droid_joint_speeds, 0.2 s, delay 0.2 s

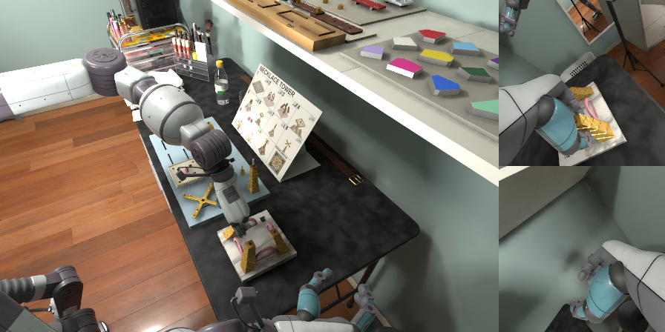R joints 39 21 46 121 33 -65 66, 648 -641 997, 90 31 -30, 32 -95 0, 45, tips 21 26 153, 30 91 154, 6 91 154. L joints 119 5 -100 88 88 -48 -18, 646 -300 815, 15 8 -99, 13 99 10, 18, tips 22 -31 153, 24 -84 154, 9 -55 84. Torso joints 362. Base. Camera 372 -719 1540, 44 57 -70, 78 -63 -2

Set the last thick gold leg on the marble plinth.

[0.00, 0.00, 0.00, 0.00, 0.00, 0.00, 0.00, 0.62, 0.000, 0.000, 0.000, 0.000, 0.000, 0.000, 0.000, 0.000, 0.000, 0.10, 0.04, 0.12, 0.07, 0.08, -0.13, 0.02, 0.85, 0.002, 0.027, -0.003, 0.002, -0.025, -0.002, 0.000, 0.000, 0.000, 0.000, 0.000, 0.000, 0.00]
